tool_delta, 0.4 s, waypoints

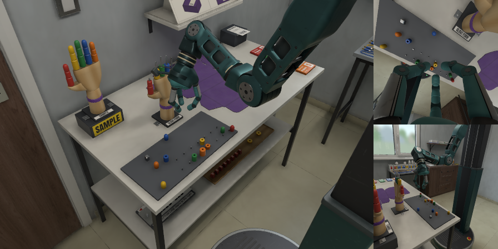R -15 612 795, -1 100 0, 67 0 74, 26, tips 0 -22 152, 19 11 152, -18 10 152. Base. Camera 790, 0 66 75, 100 1 0

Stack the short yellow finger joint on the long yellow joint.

R439533609500499482501t500500500i499499500m500499500 B500500500
